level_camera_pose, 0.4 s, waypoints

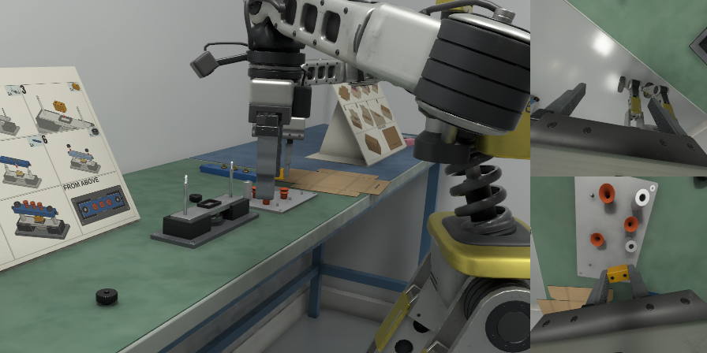R 39 276 1305, 0 100 0, -100 0 8, 33. L 14 164 729, 0 100 0, 8 0 100, 110. Base. Camera 331, 1 22 98, 100 -5 0
R510569576500600500400500508033 L503541432500600500508500600110 B500500500

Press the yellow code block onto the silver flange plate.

R503559561500600500402500481000
